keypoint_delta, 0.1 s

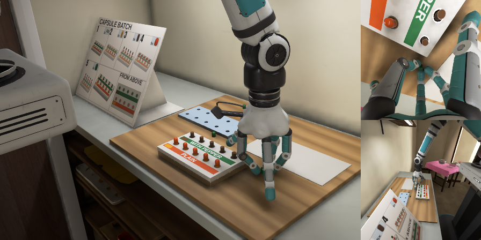R 142 424 660, 0 100 0, 98 0 22, 14, tips 0 -14 147, 108 -35 133, 10 13 147, -9 12 146, -110 -36 132. Base. Camera 451, -3 41 91, 100 8 0

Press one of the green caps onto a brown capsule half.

R500502500513499503486499497t500505500i504499496m497496500r503496500l497499498 B500500500
